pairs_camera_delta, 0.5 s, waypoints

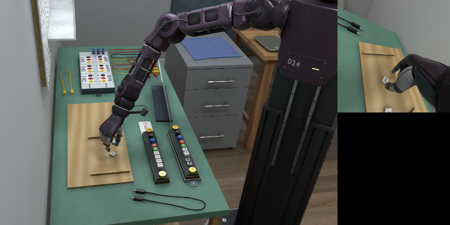R -199 120 1347, -8 84 54, -58 40 -71, 17, tips 12 18 105, 13 60 106, 5 36 62, -8 34 55, -18 33 50. Base. Camera 896, 7 -84 -54

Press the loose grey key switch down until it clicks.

position x=-1 y=+12 z=+9 rotation rx=+0.3 ry=-1.6 rz=-1.5 grip=-1 thumb thumb_x=+0 thumb_y=+0 thumb_z=-1 index index_x=+0 index_y=+0 index_z=+0 middle middle_x=+0 middle_y=+0 middle_z=+0 ring ring_x=+0 ring_y=+0 ring_z=+0 little little_x=+0 little_y=+0 little_z=+0
